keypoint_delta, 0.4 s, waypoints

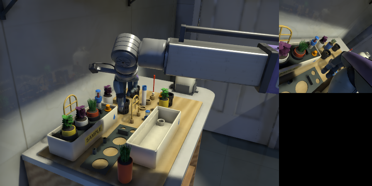R -50 342 683, 0 100 0, -6 0 100, 41, tips 15 17 122, 24 74 123, 6 72 123, -9 32 78, -18 32 71. Camera 519, 1 41 91, 100 -3 0

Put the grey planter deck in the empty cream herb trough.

R502583556481500522523499483t500511500i500492500m500494500r500500500l501500500
